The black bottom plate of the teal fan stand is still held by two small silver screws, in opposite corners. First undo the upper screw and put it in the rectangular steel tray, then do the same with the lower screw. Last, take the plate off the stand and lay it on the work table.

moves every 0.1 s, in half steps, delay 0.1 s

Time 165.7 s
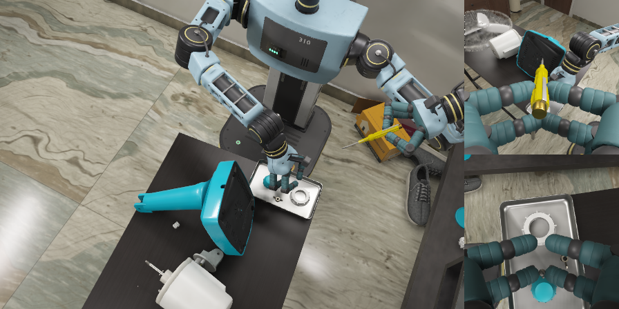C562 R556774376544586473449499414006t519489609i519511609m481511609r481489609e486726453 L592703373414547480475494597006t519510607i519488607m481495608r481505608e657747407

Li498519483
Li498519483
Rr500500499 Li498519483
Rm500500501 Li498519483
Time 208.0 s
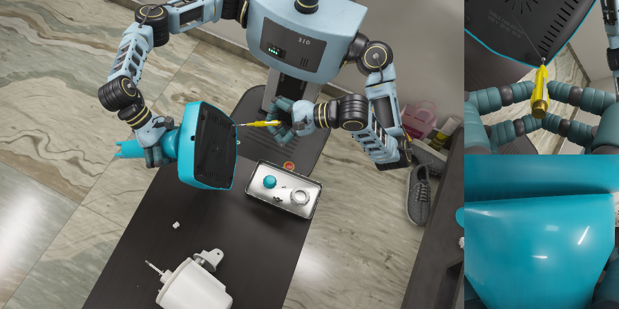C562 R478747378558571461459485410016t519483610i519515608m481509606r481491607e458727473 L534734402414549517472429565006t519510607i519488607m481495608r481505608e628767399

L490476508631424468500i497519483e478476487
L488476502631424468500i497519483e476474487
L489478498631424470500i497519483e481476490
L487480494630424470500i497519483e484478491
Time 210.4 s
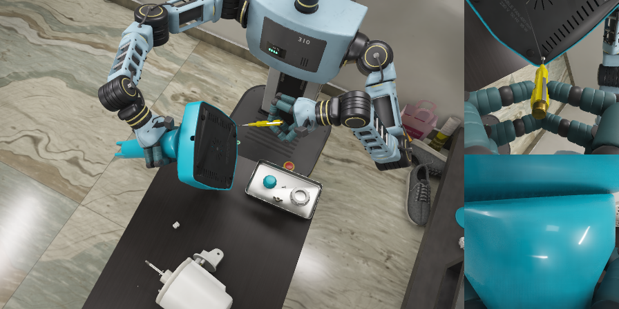C562 R478747378558571461458485411016t519483610i519515608m481509606r481491607e458727474 L535734401414549517474431568006t519510607i519488607m481495608r481504608e628767399

L503510480374574528500i497519483
L500506481374572528500i497519483e489514504
L497502480374572528500i497519483
L495498481375572530500i497519483
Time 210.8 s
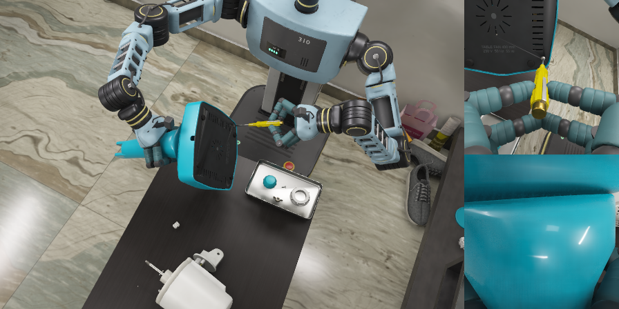C562 R478747378558571461458485411016t519483610i519515608m481509606r481491607e458727474 L535735398414547518511482598006t519510607i519488607m481495608r481505608e628769400

L493494481375572530500i497519483
L491490482377572530500i497519483
Rm500487484r500512489 L491492488402556523500i497519483
L494496494439536513500i497519483
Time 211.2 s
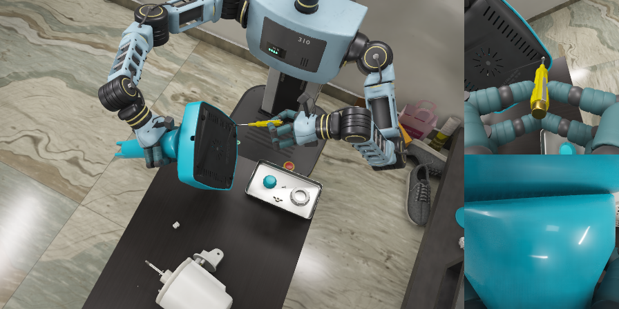C562 R478747378558571461458485411016t519483610i519515608m481509606r481491607e458727474 L534734395414546520544548576006t519510607i519488607m481495608r481505608e625770400

L496498499470516506500i497519483
Li497519483
Li497519483
Li497519483
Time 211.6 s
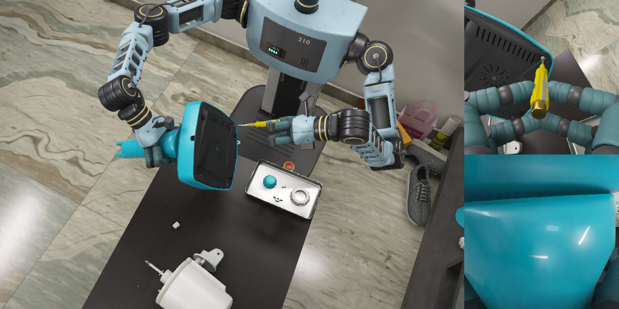C562 R478747378558571461458485411016t519483610i519515608m481509606r481491607e458727474 L533734394414546521549563560006t519510607i519488607m481495608r481505608e624769399

Li497519483
Li497519483
Li497519483
Li497519483
L497500503i497519483
Li497519483
L497500503i497519483
Li497519483
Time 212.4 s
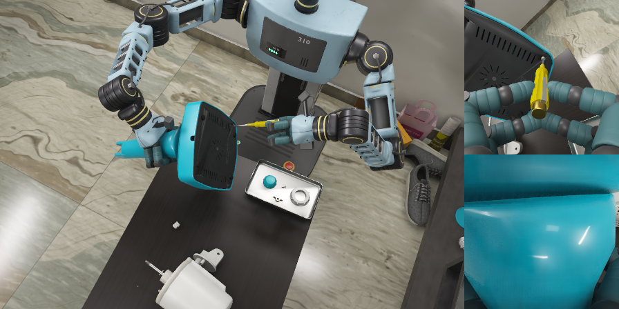C562 R478747378558571461458485411016t519483610i519515608m481509606r481491607e458727474 L533734394414546521549563560006t519510607i519488607m481495608r481505608e624769399

Li497519482
Li497519482
Li497519483
Li497519483
L505502507528484494500i497519482
L509506512567462484500i497519482e506510506
L511508517600442477500i497519482e511510507
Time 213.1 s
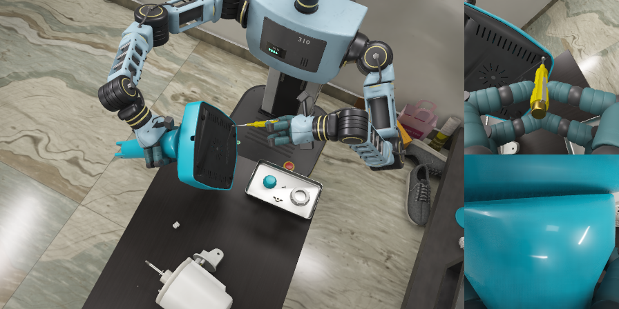C562 R478747378558571461458485410016t519483610i519515608m481509606r481491606e458727473 L533735394414546521547558566006t519510607i519488607m481495608r481505608e624769399

L510506522620430472500i497519483e513508506
L509504526628426471500i497519482
L508500527630424470500i497519482
L506496528630424470500i497519482
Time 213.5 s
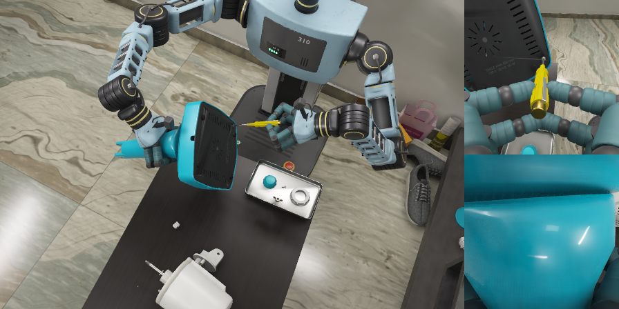C562 R478747378558571461458485410016t519483610i519515608m481509606r481491607e458727473 L534736397414547518520499598006t519510607i519488607m481495608r481505608e626771400

L503490526631424470500i497519482
L498486524631424470500i497519482
L495482521631424470500i497519482e490482489
L493480517631424470500i497519482e483480487
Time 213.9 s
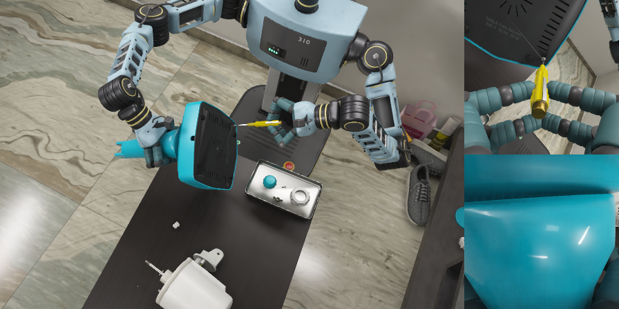C562 R478747378558571461458485410016t519483610i519515608m481509606r481491606e458727473 L534735401414549517477435572006t519510607i519488607m481495608r481505608e628769400

L492478513631424470500i497519482e481478488
L490476508631424470500i497519482e481476488
L489476504631424470500i497519482e481474488
L489478498631424470500i497519482e483476489
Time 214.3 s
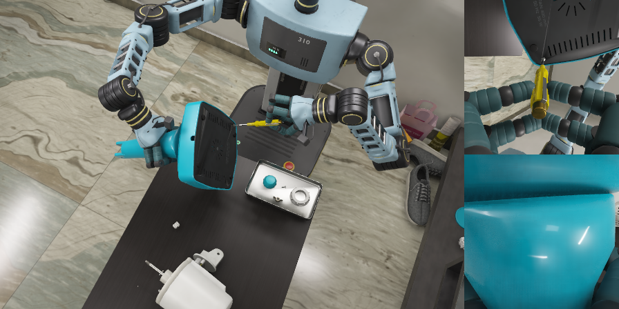C562 R478747378558571461458485410016t519483610i519515608m481509606r481491606e458727473 L533731403416551518448414498006t519510607i519488607m481495608r481505608e625765398

L489480493630424470500i497519482e486478490
L491484493602440476500i497519482e485484493
L495490498563462486500i497519482e492490496
L498494501530482494500i497519482
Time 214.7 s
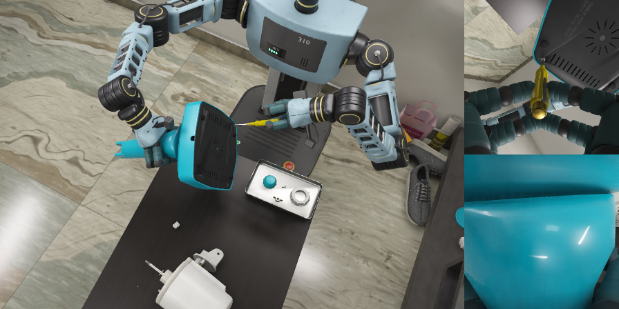C562 R478747378558571461458485410016t519483610i519515608m481509606r481491606e458727473 L531729402416551520451446431006t519510607i519488607m481495608r481505608e623761396

Li497519482
L501498502504498499500i496519482
Li496519482
Li496519482
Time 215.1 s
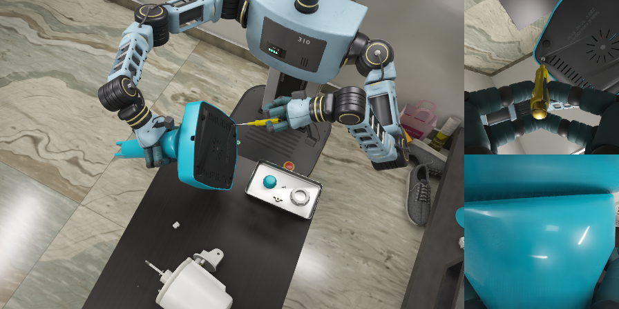C562 R478747378558571461458485410016t519483610i519515608m481509606r481491606e458727473 L531728401417551520453453425006t519510607i519488607m481495608r481505608e623761396

Li496519482
L506500504491506503500i496519482
L510498505477514506500i496519482
L513502506449530512500i496519482
L516506509419546518500i496519482
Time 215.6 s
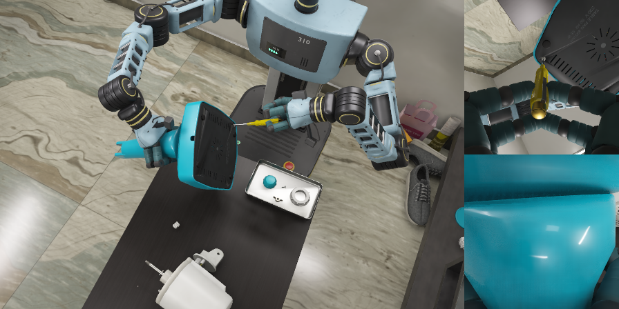C562 R478747378558571461458485410016t519483610i519515608m481509606r481491607e458727473 L531728402416551520452449428006t519510607i519488607m481495608r481505608e623761396

L516512509396560523500i496519482
L517516507382568527500i496519482
L514518503377572530500i496519482e510528511
L513518500375572530500i496519482e507528512
